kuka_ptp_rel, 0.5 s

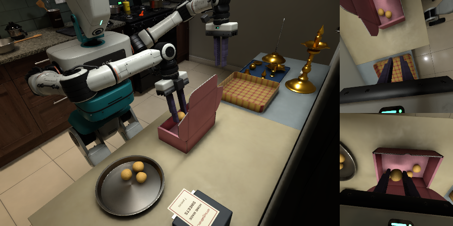R joints 104 -1 -88 78 -91 92 -100, 488 74 97, 26 -1 -97, 2 100 -1, 39. L joints 139 56 -118 85 -66 98 -70, 479 364 217, 14 -6 -99, -98 10 -15, 23. Torso joints 268. Camera 923 -416 613, -56 56 -60, 73 68 -5

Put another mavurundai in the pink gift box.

R: PTP_REL {A1 -6.57, A2 -4.71, A3 -4.81, A4 -5.93, A5 -4.76, A6 -7.18, A7 -5.01}
R: GRIP(36.2)
L: PTP_REL {A1 0.02, A2 0.00, A3 0.00, A4 0.05, A5 0.00, A6 0.00, A7 0.05}
